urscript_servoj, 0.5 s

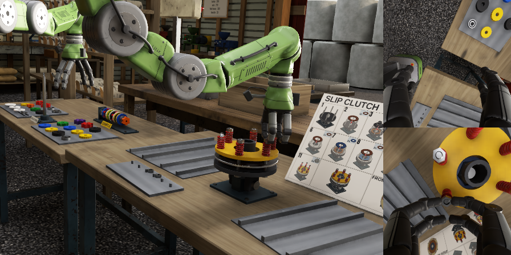R joints 26 22 25 64 124 142 65, 542 -416 979, 0 0 -100, 83 55 0, 13, tips 18 -15 130, 18 14 130, -18 10 129, -18 -10 129. L joints 22 37 40 24 136 125 -61, 622 415 1036, 1 0 -100, 100 9 1, 126, tips 19 74 147, 18 -74 147, -18 -74 146, -18 74 147. Torso joints 819. Base. Camera -482 -799 1250, 83 52 -22, 54 -84 6
servoj([0.4458, 0.3786, 0.4280, 1.1230, 2.1718, 2.4860, 1.1366]) # right
rq_move(228) # right
set_thumb([0.018, -0.015, 0.130]) # right
set_index([0.018, 0.014, 0.130]) # right
set_middle([-0.018, 0.010, 0.129]) # right
set_ring([-0.018, -0.010, 0.129]) # right
servoj([0.3858, 0.6443, 0.6946, 0.4214, 2.3794, 2.1819, -1.0629]) # left
rq_move(0) # left
set_thumb([0.019, 0.074, 0.147]) # left
set_index([0.018, -0.074, 0.147]) # left
set_middle([-0.018, -0.074, 0.146]) # left
set_ring([-0.018, 0.074, 0.147]) # left
set_torso([0.819])
set_base([0.000, 0.000, 0.0000])

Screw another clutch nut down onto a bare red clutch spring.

servoj([0.4587, 0.3720, 0.3174, 1.2929, 2.0685, 2.6074, 2.1349]) # right
rq_move(255) # right
set_thumb([0.018, -0.012, 0.128]) # right
set_index([0.016, 0.010, 0.128]) # right
set_thumb([0.018, 0.073, 0.148]) # left
set_index([0.018, -0.073, 0.147]) # left
set_middle([-0.018, -0.075, 0.146]) # left
set_ring([-0.018, 0.075, 0.146]) # left
set_base([0.000, 0.000, -0.0002])
